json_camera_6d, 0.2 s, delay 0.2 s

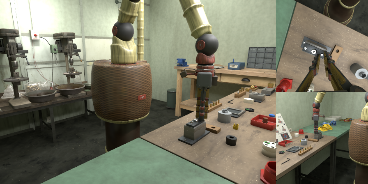R 261 94 750, 1 97 23, 33 -22 92, 14. Base. Camera 1174, -1 -97 -23
{"arm": {"position": [0.261, 0.094, 0.750], "rotation": [-0.944, -0.065, 0.322, 0.329, -0.219, 0.919], "gripper": 0.014}, "base": [0.000, 0.000, 0.000]}

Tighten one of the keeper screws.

{"arm": {"position": [0.259, 0.092, 0.756], "rotation": [-0.802, 0.145, -0.579, -0.597, -0.180, 0.782], "gripper": 0.014}, "base": [0.000, 0.000, 0.000]}
